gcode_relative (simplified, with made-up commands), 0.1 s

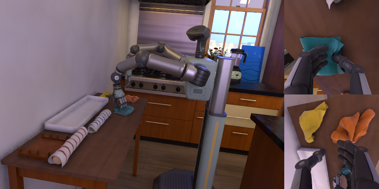R 631 -221 152, 23 1 -97, -97 0 -23, 31, tips 0 -25 145, 23 23 146, 0 23 147, -23 23 146. L 582 46 29, -18 0 -98, 87 -46 -16, 17, tips 0 17 144, 23 -17 147, 0 -18 147, -23 -17 146. Base. Camera 258 1464 545, 11 -96 -27, -99 -14 8

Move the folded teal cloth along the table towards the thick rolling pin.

T1 G91 G1 X0.0 Y0.0 Z0.0 A0.0 B0.0 C0.0 S30.5
T2 G91 G1 X1.3 Y-0.7 Z0.2 A0.1 B-0.9 C0.0 S43.6
T2 M100 (index) 0.0 -1.4 0.7
